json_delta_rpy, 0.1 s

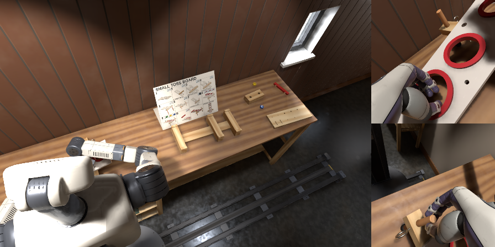R 381 32 156, 2 -30 -95, -52 81 -26, 7, tips 14 35 124, 24 58 126, 7 55 125, -10 43 56, -22 42 51. L 485 203 65, 0 -30 -95, -91 39 -12, 14, tips 15 -32 124, 21 -62 125, 4 -62 125, -12 -62 121, -27 -64 109. Base. Camera -196 -175 1362, 47 -27 -84, -42 -91 6

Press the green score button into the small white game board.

{"right": {"grip": 0.00}, "left": {"position": {"x": 2.8, "y": -1.2, "z": 2.1}, "grip": 0.20}}
